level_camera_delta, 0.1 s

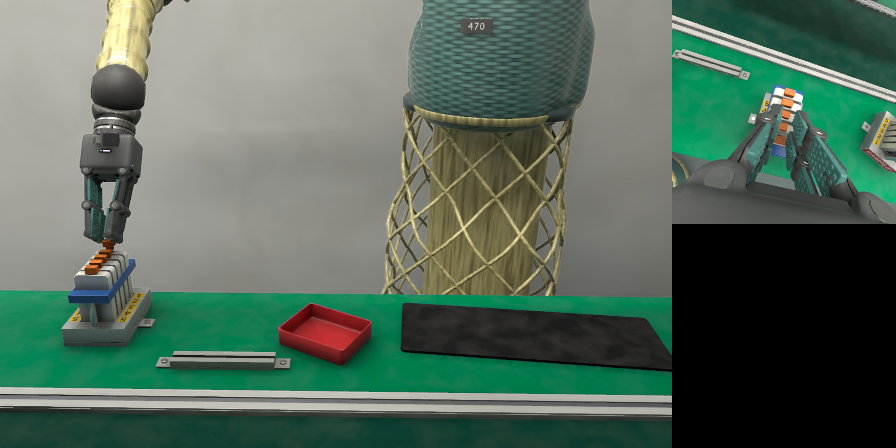R -356 356 859, -1 82 -57, -100 -1 1, 17. Base. Camera 1257, 0 37 93, 100 0 0

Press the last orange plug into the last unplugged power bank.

R500510499500500500492 B500500500
